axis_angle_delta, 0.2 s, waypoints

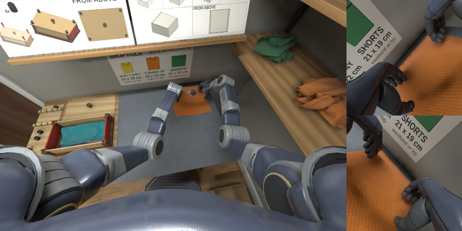R 663 -205 42, 0 1 -100, 91 42 0, 47, tips 15 16 124, 21 78 125, 4 78 126, -13 79 122, -27 80 109. L 636 -33 42, 3 0 -100, -99 13 -3, 47, tips 15 -16 124, 21 -78 125, 4 -78 125, -12 -78 122, -27 -81 110. Base. Head 0 60. Camera 101 -1 724, 50 0 -87, 0 -100 0

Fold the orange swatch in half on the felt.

right position: 0.0 0.0 -0.4; gripper: 4.7; thumb: 0.0 0.0 0.0; index: 0.0 0.0 0.0; middle: 0.0 0.0 0.0; ring: 0.0 0.0 0.0; little: 0.0 0.1 0.0
left position: 0.0 0.0 -0.4; thumb: 0.0 0.0 -0.1; middle: 0.0 0.0 0.0; ring: 0.0 0.0 0.0; little: 0.0 0.0 0.0
base: 0.0 0.0 0.0
